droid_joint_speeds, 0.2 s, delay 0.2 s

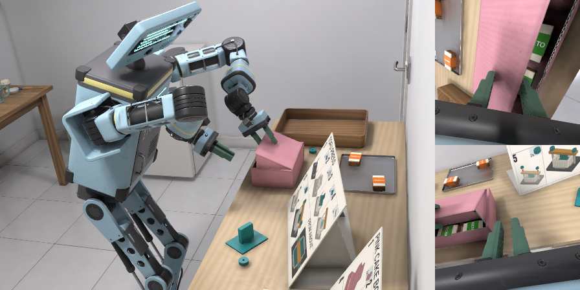R joints 129 10 -123 140 -142 100 139, 409 -71 155, 85 -4 -53, -5 -100 0, 14. L joints 120 32 -112 117 -124 69 2, 515 112 113, 53 -3 -85, -85 5 -53, 40. Torso joints 458. Base. Camera 848 -1614 974, -27 86 -43, 96 25 -11

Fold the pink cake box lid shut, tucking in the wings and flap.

[0.00, 0.00, 0.00, 0.00, 0.00, 0.00, 0.00, 0.87, 0.00, 0.01, 0.04, -0.10, 0.35, -0.07, -0.24, 0.37, 0.000, 0.000, 0.000, 0.00]
